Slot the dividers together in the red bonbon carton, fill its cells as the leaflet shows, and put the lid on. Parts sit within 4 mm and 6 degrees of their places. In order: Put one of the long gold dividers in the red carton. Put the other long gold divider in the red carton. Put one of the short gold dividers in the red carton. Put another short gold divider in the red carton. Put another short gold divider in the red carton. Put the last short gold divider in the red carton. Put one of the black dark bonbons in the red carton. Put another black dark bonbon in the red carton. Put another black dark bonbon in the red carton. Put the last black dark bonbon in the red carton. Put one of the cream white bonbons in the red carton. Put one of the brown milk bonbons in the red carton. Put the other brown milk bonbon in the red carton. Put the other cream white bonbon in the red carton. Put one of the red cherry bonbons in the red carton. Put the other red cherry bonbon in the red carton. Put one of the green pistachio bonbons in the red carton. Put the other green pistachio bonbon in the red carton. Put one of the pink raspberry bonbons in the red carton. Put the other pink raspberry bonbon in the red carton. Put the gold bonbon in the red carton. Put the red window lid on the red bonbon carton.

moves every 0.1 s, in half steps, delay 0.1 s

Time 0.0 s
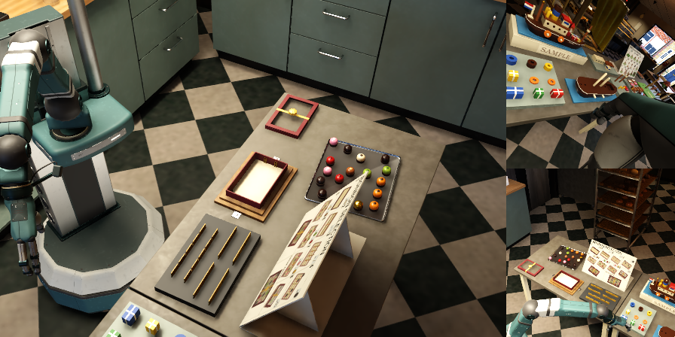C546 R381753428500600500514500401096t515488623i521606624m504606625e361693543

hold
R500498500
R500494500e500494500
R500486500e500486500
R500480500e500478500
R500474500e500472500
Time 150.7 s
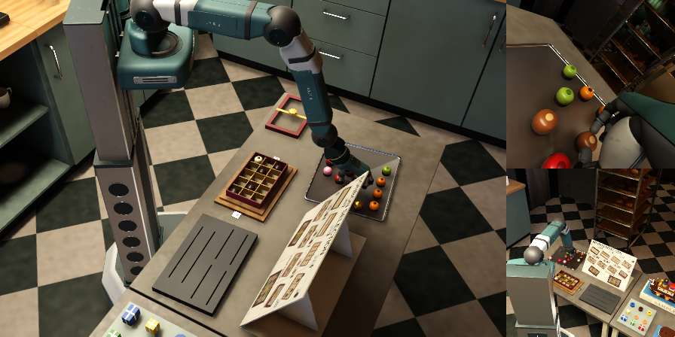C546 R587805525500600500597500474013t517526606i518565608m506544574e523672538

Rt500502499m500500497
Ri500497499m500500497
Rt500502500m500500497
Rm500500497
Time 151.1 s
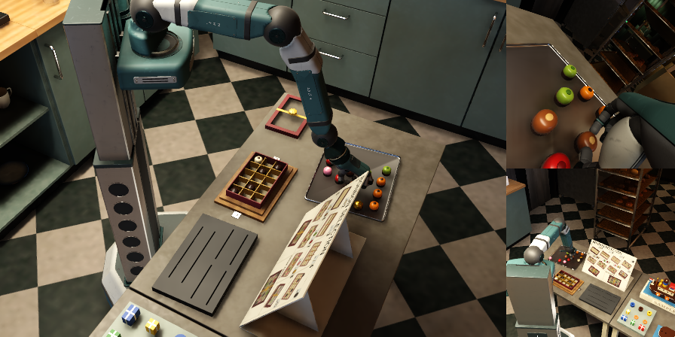C546 R587805525500600500597500474012t517527606i518564608m506544570e523672538

R500492500m500500497
R500476500
R494450499
R484424499
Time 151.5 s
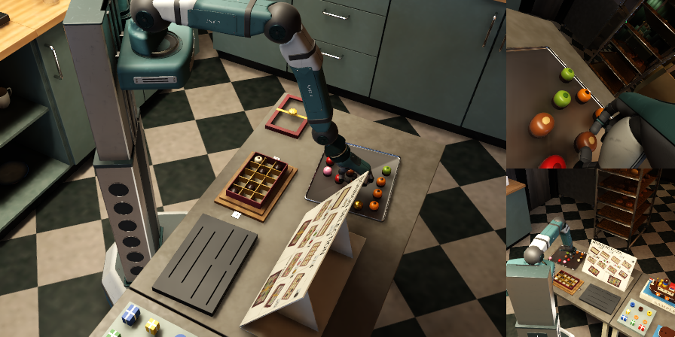C546 R587802525500600500597500474012t517527607i518564608m506544567e523669538

R458428498500502500500
R424460501500504500500
R398486500500506500500
R388496500502508502500
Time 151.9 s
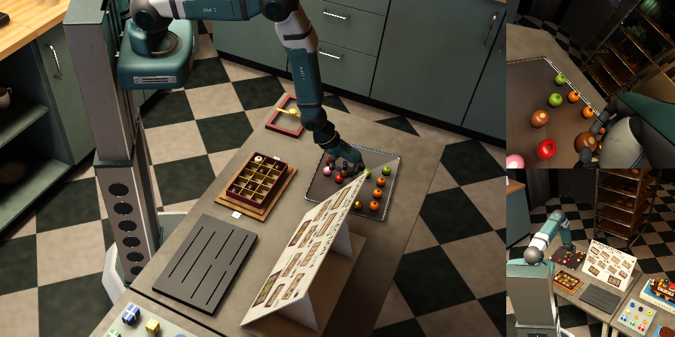C546 R575789525501600500596499472011t517527607i518564608m506544567e520654537

R388498500502508502500
R388498500500508502500
R388500498500510500500
R388498498500510500500
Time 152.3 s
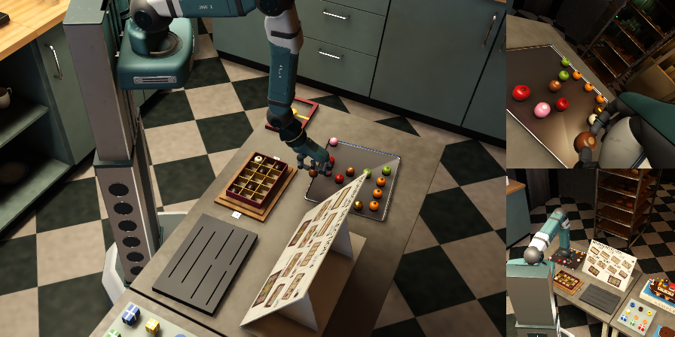C546 R553788525500600500594500467011t517527607i518564608m506544567e517648533

R388500498500512502500
R390502498500512502500
R404506497500512502500
R430512497500510500500
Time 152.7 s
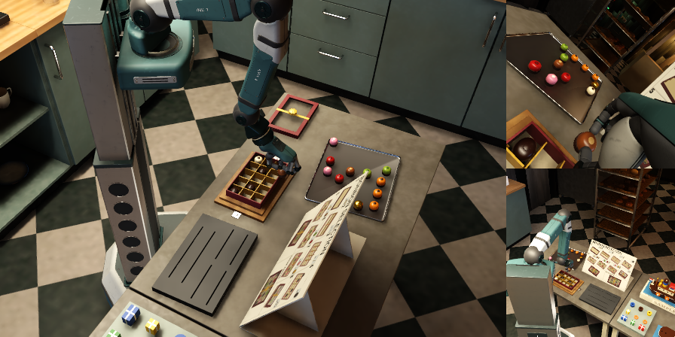C546 R527788524500600500591500458011t517527607i518564608m506544567e515649527

R458518498500506500500
R482524498
R494526497
R498528498
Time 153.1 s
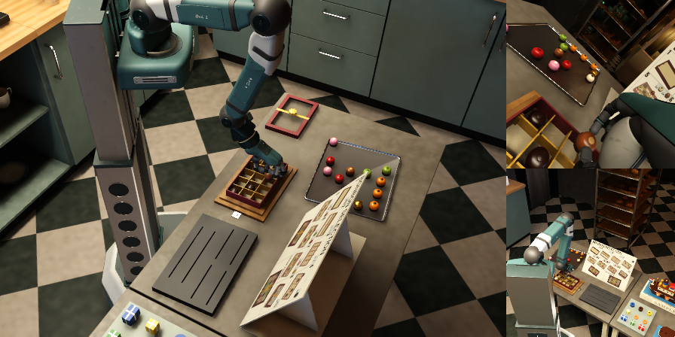C546 R519792524500600500589499455011t517527607i518564608m506544567e515655522

R502524500
R504520502
R504512502
hold
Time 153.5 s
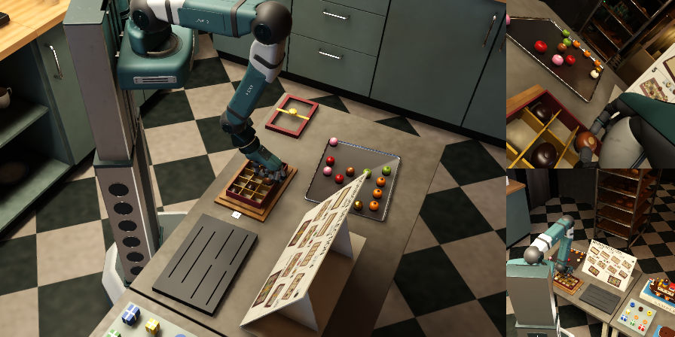C546 R520797524500600500589499455011t517527607i518564608m506544567e516660522

R502500502
hold
R500500500
Ri500498499
Rt499500500i500499500
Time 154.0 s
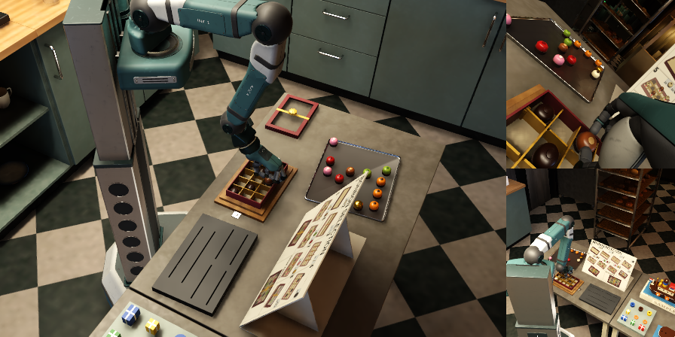C546 R520798525500600500589500455011t517527607i518564608m506544567e516661522

Rt500498500i500502500
Rt500495502i500505500
Rt500495500
Rt500497499i499505500m500500503
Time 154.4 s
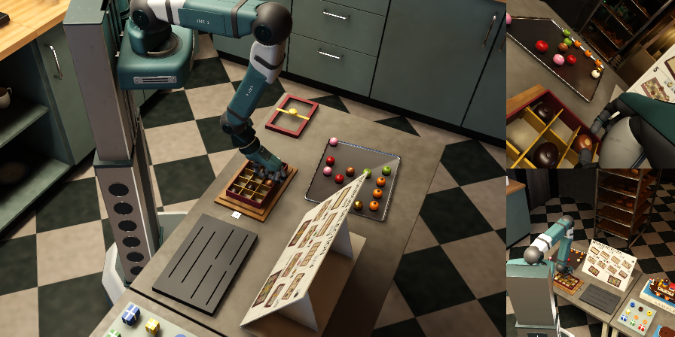C546 R520798525500600500589500455014t517525607i518566608m506544567e516661522

Rm500500505
Rt500501499m500500506
R500490500
R500476500m500500503
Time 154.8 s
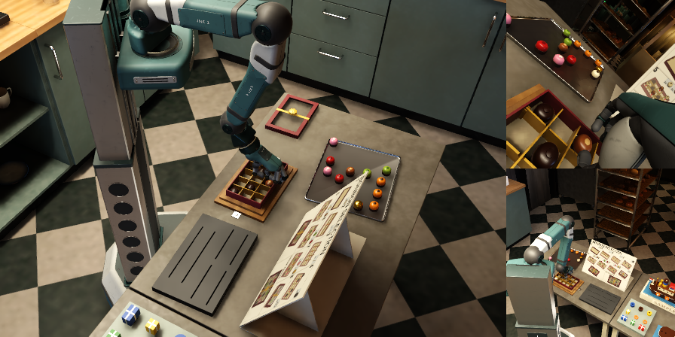C546 R520798525500600500589500455019t517522606i517571608m506543571e516661522

R518468504502498500500
R551468511504496498500
R579476519506494497500
R596490525506494497500
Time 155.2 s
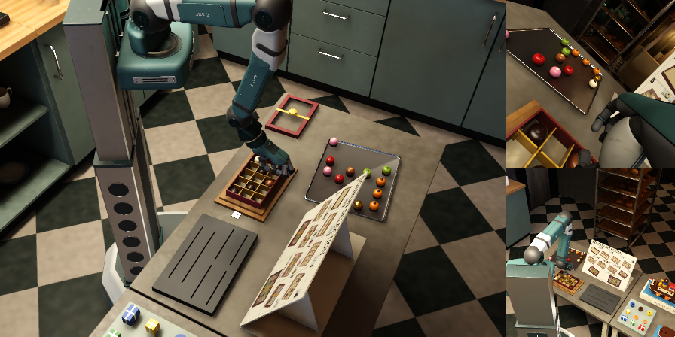C546 R527791526501600502590500457019t517523606i517571608m506543574e516654525

R602498526508494497500
R606500526509496495500
R606500528509498495500
R604502530509498495500
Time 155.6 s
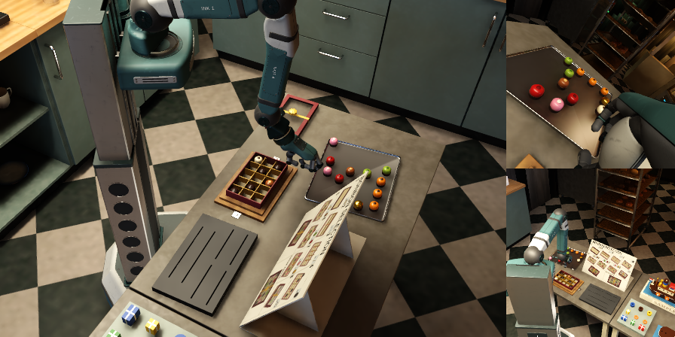C546 R549791532504600508592499460019t517523606i517571608m506543574e519650535

R604500528509500495500
R604500528509502495500
R604504526508502497500
R602506526508502497500
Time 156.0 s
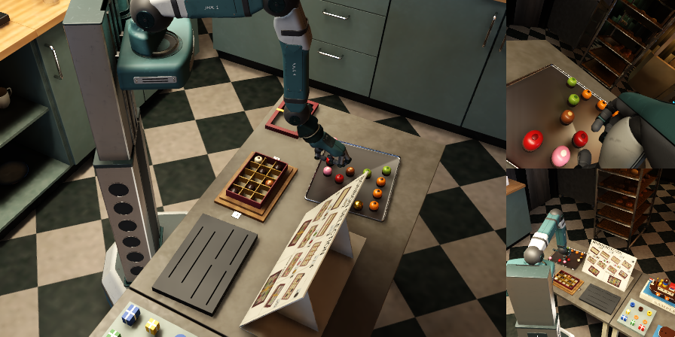C546 R569791537506599513592499460019t517523606i517571608m506543574e521653542

R578514521506502497500
R541528512
R514530503
R502516500
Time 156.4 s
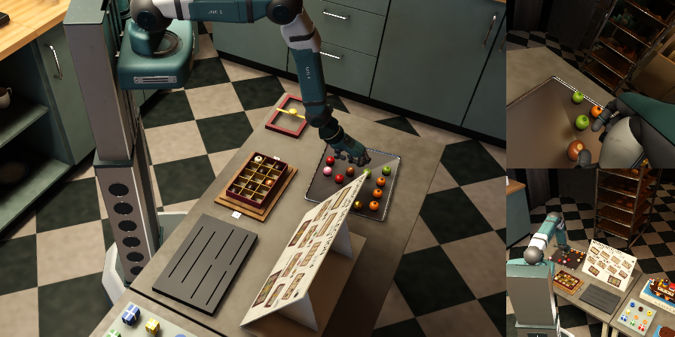C546 R585795542508598518591500459019t517523606i517571608m506543574e524661546

hold
hold
R500500500
R502510500
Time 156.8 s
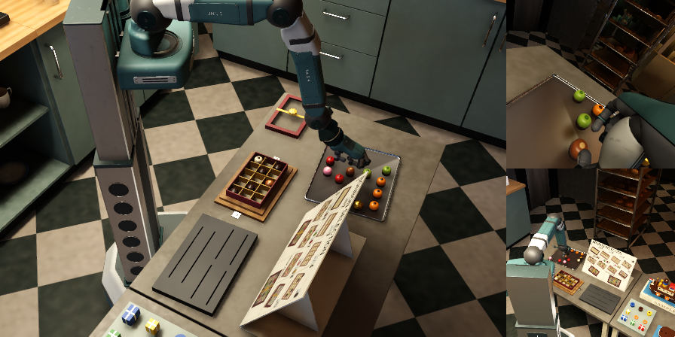C546 R585797542508598518591500459019t517523606i517571608m506543574e524663546

R504526498
R504534498
R502536498
R500528498
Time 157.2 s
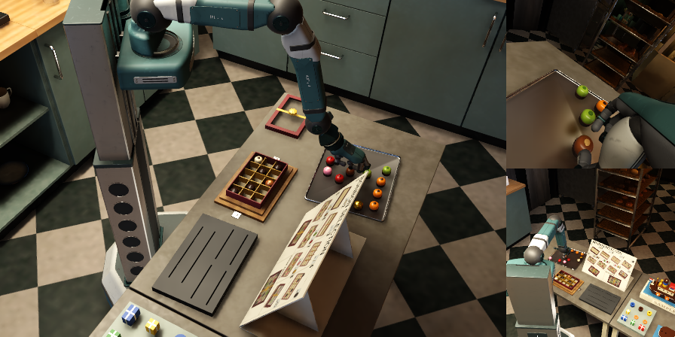C546 R586802542508598518591500459019t517523606i517571608m506543574e524668546

R500514500
hold
hold
hold
Rt500511500i501489500
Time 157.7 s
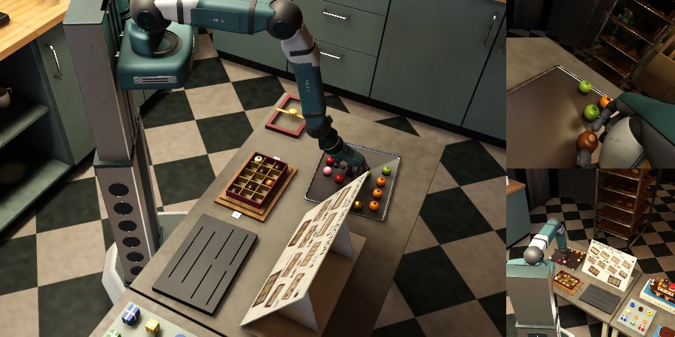C546 R586805542508598518591500459019t517523606i517571608m506543574e524671546

Rt500502500i501498499
Rt500503500i500496500
Rt500497499i500498499
Rt500500499i501496499m500500498
